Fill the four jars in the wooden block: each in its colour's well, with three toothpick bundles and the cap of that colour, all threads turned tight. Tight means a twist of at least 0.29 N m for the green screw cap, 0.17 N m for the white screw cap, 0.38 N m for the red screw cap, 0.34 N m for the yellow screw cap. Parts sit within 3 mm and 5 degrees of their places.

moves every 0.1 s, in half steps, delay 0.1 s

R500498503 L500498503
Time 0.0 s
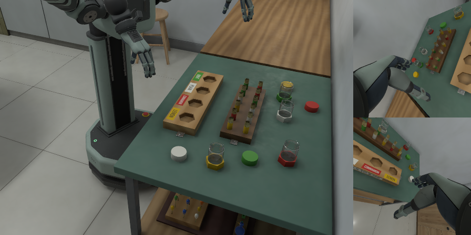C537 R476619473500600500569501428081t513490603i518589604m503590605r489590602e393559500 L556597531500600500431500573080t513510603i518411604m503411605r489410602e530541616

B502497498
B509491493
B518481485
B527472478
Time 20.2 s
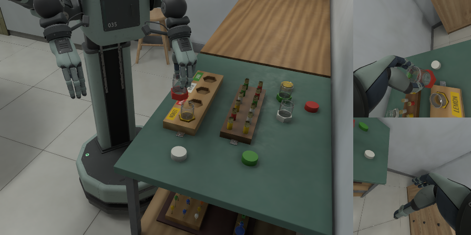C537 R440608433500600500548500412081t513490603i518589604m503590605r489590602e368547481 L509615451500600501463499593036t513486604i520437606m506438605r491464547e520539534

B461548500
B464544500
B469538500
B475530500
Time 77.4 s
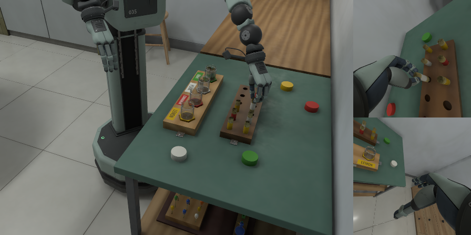C537 R452608462500600501548501412081t513490603i518589604m503590605r489590602e379548510 L566634468500600501463499593010t512471604i520447606m505449605r491466552e548558557

L421440578500518500500
L409470592500520500500
L404490596500520500500
L401502595501522502500
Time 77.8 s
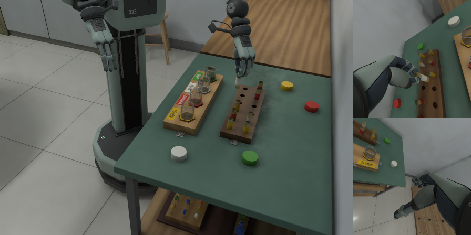C537 R452608462500600501548501412081t513490603i518589604m503590605r489590602e379548510 L551625483501600500474500596010t513471605i520448605m505449605r491466552e551544572

L406506592501522502500
L429506572501516502500
L453504547501510502500
L476504525
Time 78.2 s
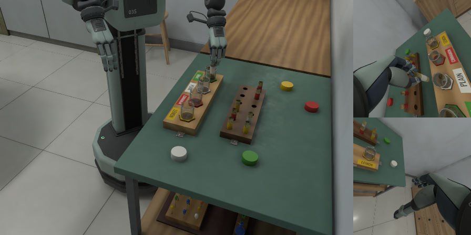C537 R452608462500600501548501412081t513490603i518589604m503590605r489590602e380548510 L533626500500600500486500599010t513471605i520448605m505449605r491466552e551539579

hold
hold
L501498502
hold
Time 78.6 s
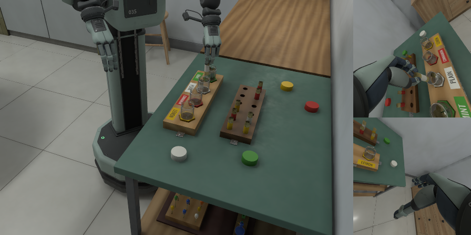C537 R452608462500600501548501412081t513490603i518589604m503590605r489590602e380548510 L532627501500600501488499599010t513471605i520448605m505449605r491466552e551538579

hold
L501508504496502501500e513512498
L502520506494502502500e520520497
L502532506494500502500
